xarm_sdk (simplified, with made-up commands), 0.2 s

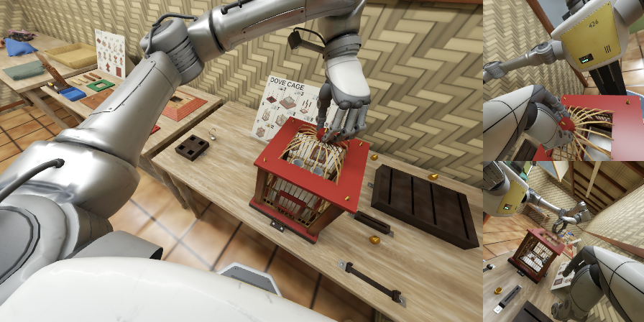R 513 -513 326, 6 34 -94, 16 93 34, 36, tips 13 15 134, 16 87 136, 7 47 80, -11 44 72. L 478 -74 334, -3 -3 -100, 86 51 -4, 24, tips 16 -33 135, 26 -72 137, 7 -74 138, -11 -82 131. Base. Camera 129 21 583, 61 20 -77, 31 -95 0
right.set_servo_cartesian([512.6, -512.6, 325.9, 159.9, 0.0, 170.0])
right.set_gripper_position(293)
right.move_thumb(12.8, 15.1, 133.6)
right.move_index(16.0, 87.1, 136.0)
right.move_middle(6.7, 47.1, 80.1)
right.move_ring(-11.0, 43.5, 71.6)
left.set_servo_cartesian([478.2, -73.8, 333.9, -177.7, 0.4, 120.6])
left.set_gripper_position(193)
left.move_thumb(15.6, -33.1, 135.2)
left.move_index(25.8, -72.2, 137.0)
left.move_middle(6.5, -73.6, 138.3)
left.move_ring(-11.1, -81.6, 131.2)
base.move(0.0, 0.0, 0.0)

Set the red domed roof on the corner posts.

right.set_gripper_position(291)
right.move_thumb(13.3, 15.1, 133.6)
right.move_middle(6.4, 47.1, 80.7)
right.move_ring(-11.0, 42.8, 71.1)
left.set_servo_cartesian([478.0, -73.4, 333.0, -177.7, 0.4, 120.6])
left.set_gripper_position(169)
left.move_thumb(15.5, -33.9, 135.3)
left.move_index(25.8, -71.6, 137.0)
left.move_middle(6.5, -73.0, 138.2)
left.move_ring(-11.1, -82.4, 131.1)
base.move(-0.1, 0.0, 0.0)
